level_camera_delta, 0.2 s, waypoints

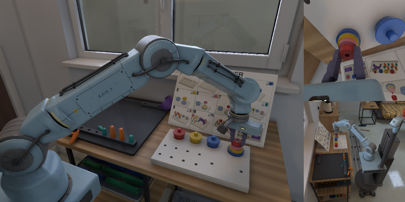R 289 453 587, 0 100 0, -78 0 63, 27. Base. Camera 532, -1 44 90, 100 3 0

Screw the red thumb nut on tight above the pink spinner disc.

R505501504500555500473 B500500500
